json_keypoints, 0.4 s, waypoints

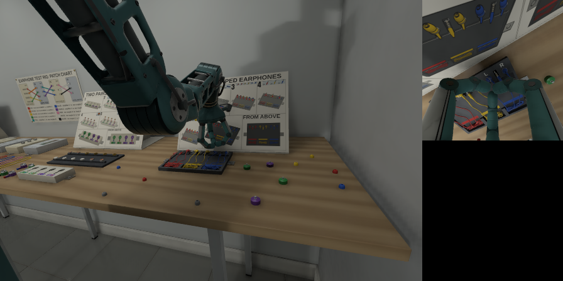R 338 429 38, 6 -3 -100, -4 -100 3, 7, tips 0 -13 136, 8 5 134, -11 7 136. Base. Camera 195 -172 255, 20 93 -30, 97 -24 -10
{"arm": {"points": [331.0, 432.8, 157.2, 338.9, 442.8, 37.2, 337.9, 415.9, 37.9], "thumb": [0.0, -13.0, 135.9], "index": [7.9, 4.6, 134.4], "middle": [-11.3, 6.5, 135.9]}, "base": [0.0, 0.0, 0.000]}

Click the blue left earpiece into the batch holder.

{"arm": {"points": [325.0, 429.8, 160.9, 325.6, 445.8, 41.0, 324.5, 414.6, 40.9], "thumb": [0.0, -13.6, 135.8], "index": [11.9, 6.6, 135.4], "middle": [-12.3, 6.5, 136.0]}, "base": [-0.1, 0.0, 0.000]}
